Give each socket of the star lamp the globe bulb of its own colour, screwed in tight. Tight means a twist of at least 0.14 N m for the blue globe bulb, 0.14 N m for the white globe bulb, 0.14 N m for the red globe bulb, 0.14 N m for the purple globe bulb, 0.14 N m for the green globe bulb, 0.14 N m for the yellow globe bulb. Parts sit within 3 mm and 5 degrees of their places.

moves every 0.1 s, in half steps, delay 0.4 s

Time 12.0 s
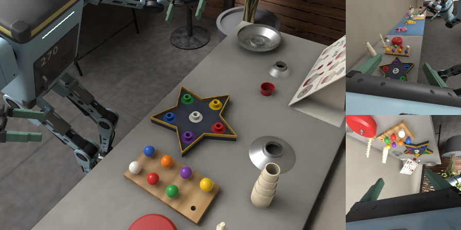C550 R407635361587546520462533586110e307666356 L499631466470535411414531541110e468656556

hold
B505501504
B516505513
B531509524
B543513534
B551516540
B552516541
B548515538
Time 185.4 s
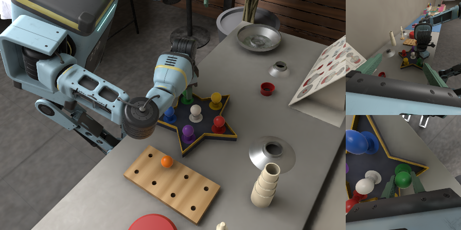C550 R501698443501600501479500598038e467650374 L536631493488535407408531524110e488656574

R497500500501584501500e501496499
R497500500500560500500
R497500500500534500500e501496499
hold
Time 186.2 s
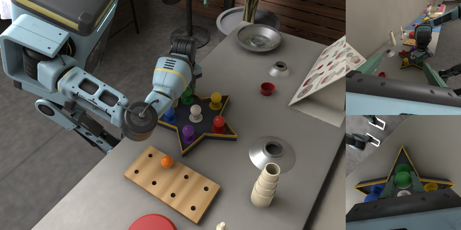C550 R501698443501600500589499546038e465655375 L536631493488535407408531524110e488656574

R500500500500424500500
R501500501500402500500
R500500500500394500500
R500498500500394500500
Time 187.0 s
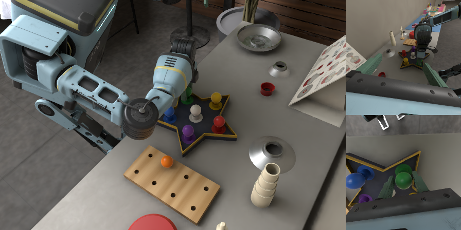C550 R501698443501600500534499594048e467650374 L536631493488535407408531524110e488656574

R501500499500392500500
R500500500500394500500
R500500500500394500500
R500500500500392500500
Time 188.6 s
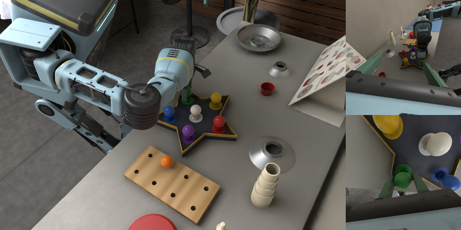C550 R501698443501600501478501402048e471635372 L536631493488535407408531524110e488656574

R500500500500490500500
R501500499500538500500
R500500500500574500500e500502500
R501500499500596500500
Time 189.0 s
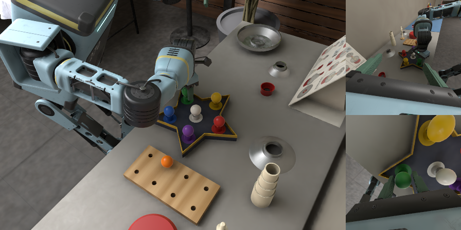C550 R501698443501600500550500414048e471633372 L536631493488535407408531524110e488656574

R501500499500606500493
R501500499500608500500
R501500499500608500504
R500500497500608500500
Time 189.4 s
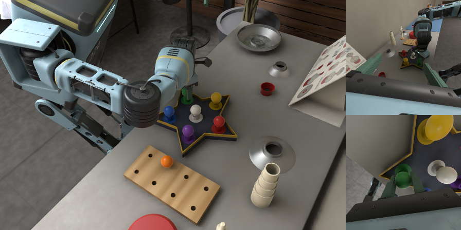C550 R501698443501600500532500405038e471633372 L536631493488535407408531524110e488656574

R500500497500606500500
R500500497500608500500
R500500497500608500500e496510499
R500500497501606499500
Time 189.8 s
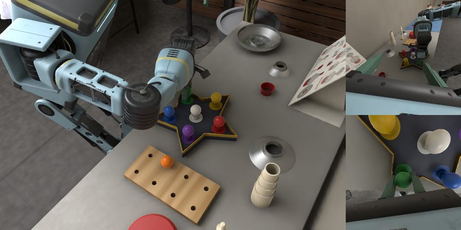C550 R501698443501600500454501411038e471636373 L536631493488535407408531524110e488656574

R500500497501608499500
R500500497500608500500
R500500497500608500500
R500500497500608500500
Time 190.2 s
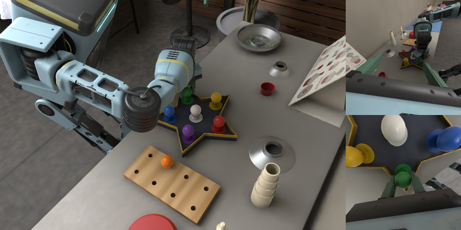C550 R501698443501600500404501473038e470639373 L536631493488535407408531524110e488656574

R497500497500606500500
R497500497500606500500e496512499
R497500497500606500500
R497500497500608500500
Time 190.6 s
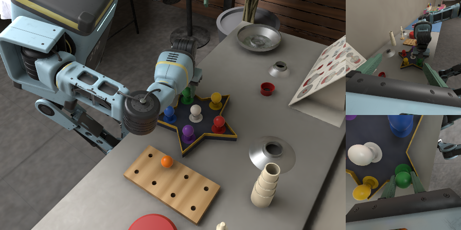C550 R501698443501600500415501552038e469643373 L536631493488535407408531524110e488656574

R499500499500608500500
R499500499500606500500
R499500499500606500500
R497500500500604500500
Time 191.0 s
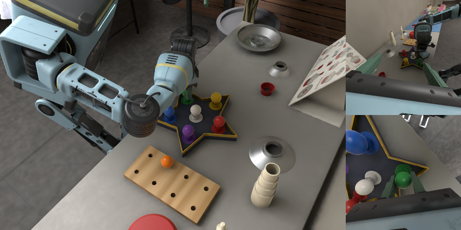C550 R501698443501600500479500598038e468646373 L536631493488535407408531524110e488656574

R497500500500584500500
R497500500500560500500
R497500500500532500500
hold
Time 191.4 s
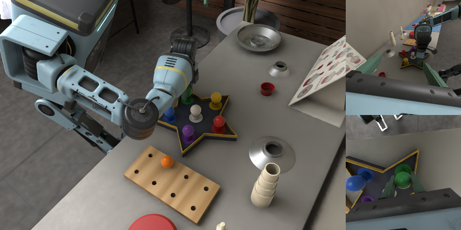C550 R501698443501600500557499582038e466652374 L536631493488535407408531524110e488656574

hold
R497500500500478500510
R497500500500450500500
R497500500500422500500
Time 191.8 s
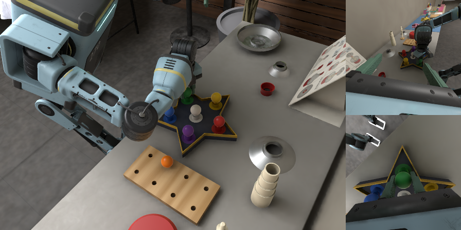C550 R501698443501600500588499547038e465655375 L536631493488535407408531524110e488656574

R501500501500404500500
R501500501500394500500
R500500500501392501500
R500500500500394500500
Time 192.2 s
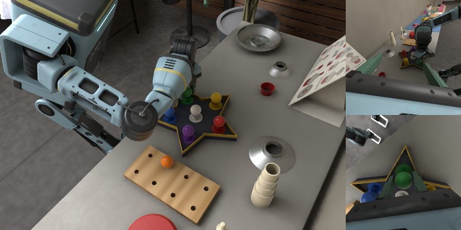C550 R501698443501600500579500561048e466654375 L536631493488535407408531524110e488656574

R500500500500394500500e507472493
R500500500500392500500
R500498500500392500500
R500500500500394500500
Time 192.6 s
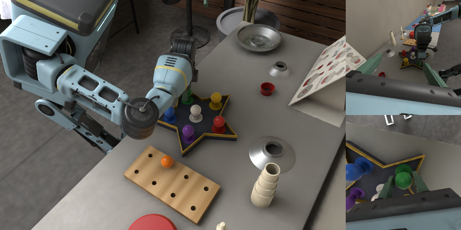C550 R501698443501600500514500599048e467649374 L536631493488535407408531524110e488656574

R500500500500394500500
R500500500500394500500
R501498499500394500500
R500500500500392500500
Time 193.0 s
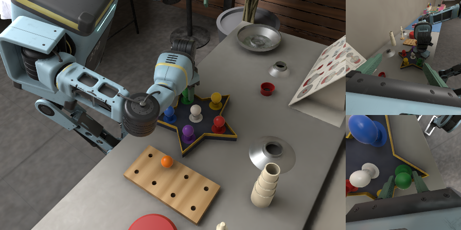C550 R501698443501600500437501578048e469644373 L536631493488535407408531524110e488656574

R500500500500392500500
R500500500499394501500
R500500500500394500500
R500500500500392500500
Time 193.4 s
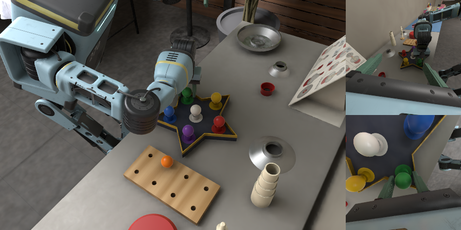C550 R501698443501600500400501508048e469641372 L536631493488535407408531524110e488656574

R499500499500392500500
R500500500500394500500
R500500500500394500500
R500500500500394500500e506480503
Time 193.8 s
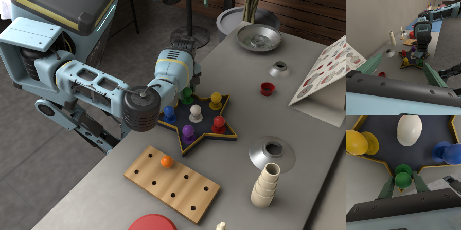C550 R501698443501600500426501433048e470637372 L536631493488535407408531524110e488656574

R500500500500396500500
R500498500499416499500
R500500500499444499484
R500500500500490500500
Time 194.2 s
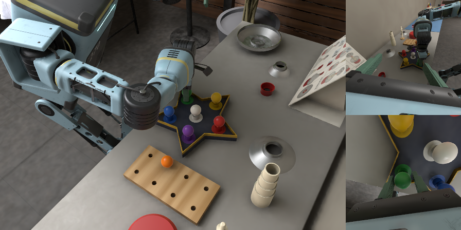C550 R501698443501600501499501400048e471635372 L536631493488535407408531524110e488656574

R501500501500536500500
R500500500500574500500
R501500499501598501500
R501500499501606501493
